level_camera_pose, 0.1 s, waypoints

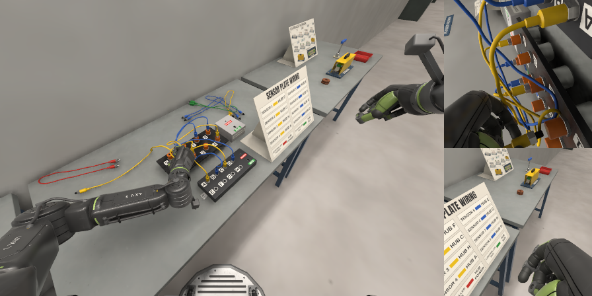R 361 280 367, -37 88 29, 63 1 77, 11, tips 17 29 106, 17 65 108, 6 44 74, -10 40 66, -22 39 60. L -183 510 411, -70 42 58, -61 8 -79, 2, tips 17 -35 106, 19 -57 109, 6 -45 63, -10 -43 56, -22 -42 50. Base. Head 0 48. Camera 620, 0 74 67, 100 0 0
R590570342463588529563501577011t500500500i500500500m500500500r500500500l500500500 L454627353430542558439508421002t500500500i500500500m500500500r500500500l500500500 B500500500 E500500

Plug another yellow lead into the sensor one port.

Rl500501499 L454628353432542560440514422000t501492497i501509495m501500500r500501501l501500500 E496497
